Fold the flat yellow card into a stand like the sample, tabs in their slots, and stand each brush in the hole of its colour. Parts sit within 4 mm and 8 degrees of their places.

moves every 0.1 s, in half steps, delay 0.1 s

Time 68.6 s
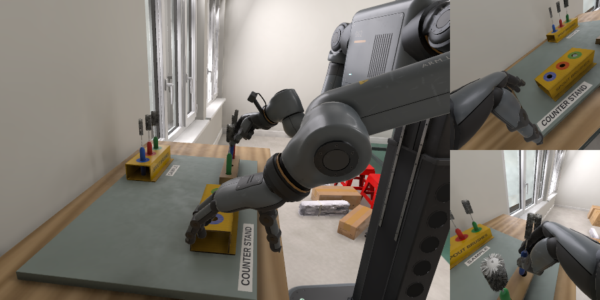C519 R509564467441581501491492599008t517532623i524555625m506557625r487541558e594556505 L507568346499599517595506470096t517513622i530390622m506394626r481385618e610483323

R547486484501498502500r500501499
R559482473501492502500e536502490
R546480458502484499500t501514496m500491496r500501499e543502476
R527482445502476499500e527500474
R508484435502468499500
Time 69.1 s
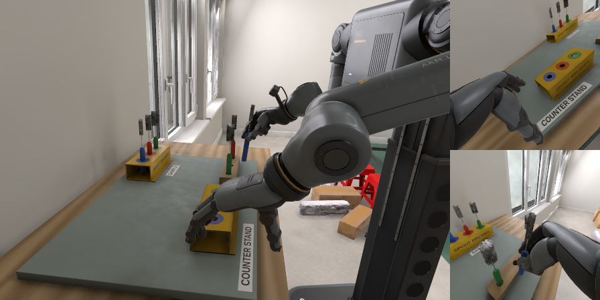C519 R521559459441581497482491598007t517533623i524556625m506558625r486542556e601556502 L507568346499599517595506470096t517513622i530390622m506394626r481385618e610483323

R495486433502464499500t501515495i499492497
R486490435502462499500t501516495
R483494438502462499500t501517494m500490495
R482496439502464499500
R479496439502464499500e458496507
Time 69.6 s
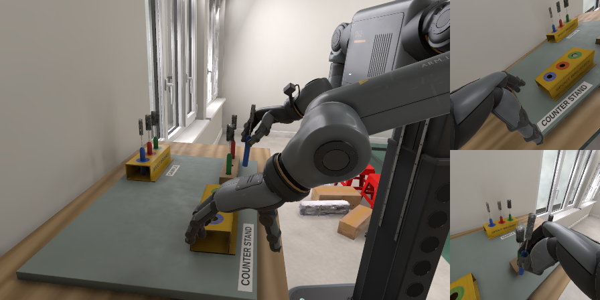C519 R518557441447582479450489586007t517533623i524555625m506557625r486542556e598556499 L507568346499599517595506470096t517513622i530390622m506394626r481385618e610483323

R476498442502462499500e454494511
R474500443502462499500e461494507
R476500442502462499500
R476498442502460499500
R476498442502460499500e447484512
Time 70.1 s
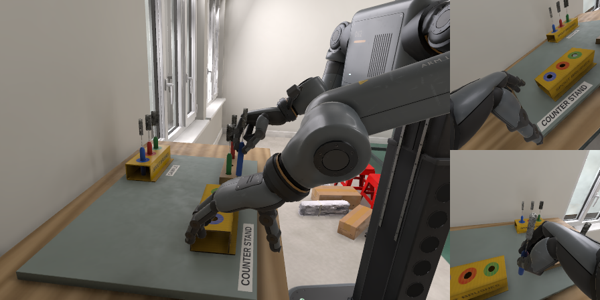C519 R512557424458583464423489563007t517533623i524555625m506557625r486542556e588554500 L507568346499599517595506470096t517513622i530390622m506394626r481385618e610483323

R476498442502460499500e422474523
R473500441500460497500e415466524
R474500443500462497500e415460521
R474498443502462499500e423458511
R475498440502462499500e442466500
